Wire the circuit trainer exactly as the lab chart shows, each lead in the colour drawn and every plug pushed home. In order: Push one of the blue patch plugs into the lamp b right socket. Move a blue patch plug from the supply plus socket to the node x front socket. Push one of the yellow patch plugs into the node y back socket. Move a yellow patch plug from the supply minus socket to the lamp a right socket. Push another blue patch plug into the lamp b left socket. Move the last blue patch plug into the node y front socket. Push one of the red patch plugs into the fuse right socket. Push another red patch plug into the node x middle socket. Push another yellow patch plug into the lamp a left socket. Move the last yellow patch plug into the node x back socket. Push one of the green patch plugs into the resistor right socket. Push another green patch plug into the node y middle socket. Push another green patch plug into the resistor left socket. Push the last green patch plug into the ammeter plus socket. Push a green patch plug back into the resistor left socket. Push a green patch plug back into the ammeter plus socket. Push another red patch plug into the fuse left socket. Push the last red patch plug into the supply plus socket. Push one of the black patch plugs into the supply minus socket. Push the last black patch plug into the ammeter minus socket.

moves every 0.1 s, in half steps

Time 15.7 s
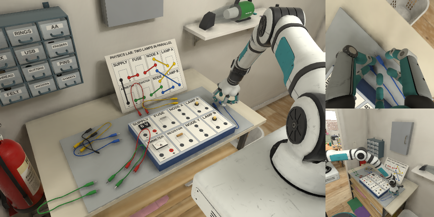C539 R583695507490596528534529411035t500474633i533489646m515521633r485521633l467489647e583564417

R499508496
hold
hold
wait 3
R501500496
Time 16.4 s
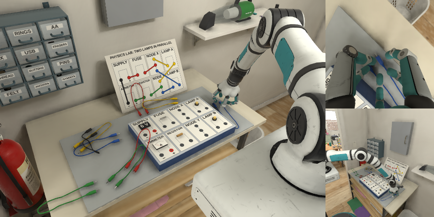C539 R583696507490596528534529411035t500474633i533489646m515521633r485521633l467489647e583565417

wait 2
R499496498
hold
Ri498500500l502501500
hold
Ri496501499l504501499
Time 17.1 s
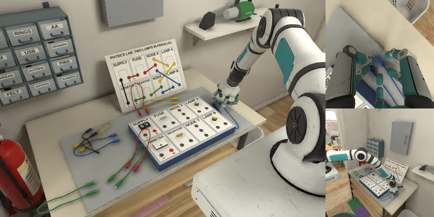C539 R583696507490596528534529411035t500474633i532489646m515521633r485521633l468490647e583565417

Rl504501499
Ri496502499l504501499
Ri496502499l504501499
Ri496501499l504501499
